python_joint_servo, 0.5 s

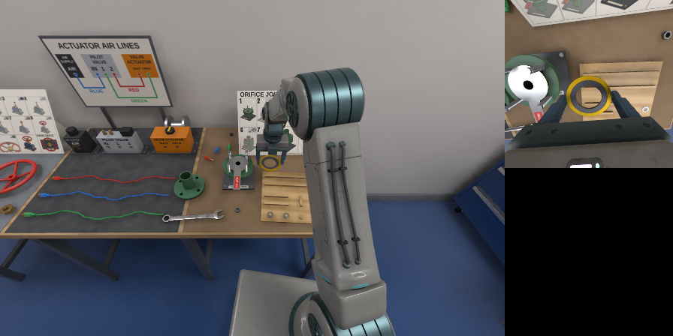R joints -22 37 -6 95 5 48 6, 577 173 134, 0 0 -100, 14 -99 0, 85. Torso joints 534. Base. Camera 1 161 741, 65 10 -75, 14 -99 0
arm.servo_j([-0.391, 0.648, -0.098, 1.654, 0.086, 0.842, 0.111])
arm.gripper.move(0.085)
torso.move(0.534)
base.move(0.000, 0.000, 0.000)

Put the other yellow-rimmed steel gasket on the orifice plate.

arm.servo_j([-0.551, 0.719, -0.087, 1.424, 0.075, 1.000, 0.300])
arm.gripper.move(0.075)
